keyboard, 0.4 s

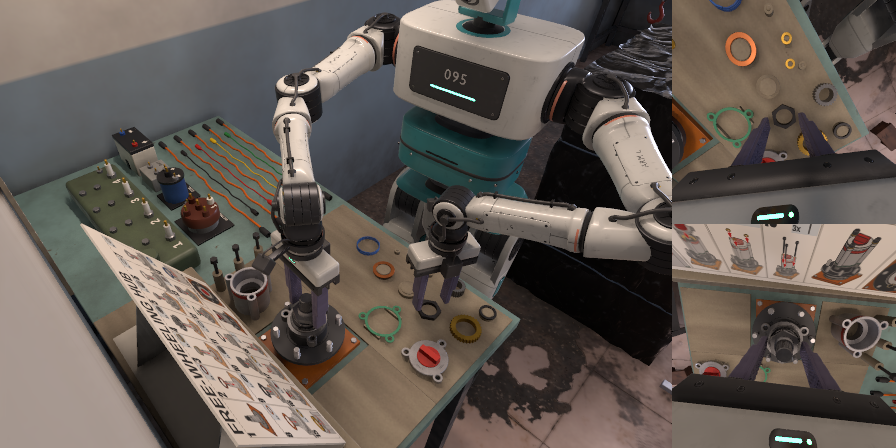R -49 684 502, 0 100 1, -65 0 76, 61. L 208 755 578, 0 100 0, 96 0 29, 54. Base. Camera 1602, 1 68 73, 100 -1 0

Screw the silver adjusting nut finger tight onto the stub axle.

R> a1 q7
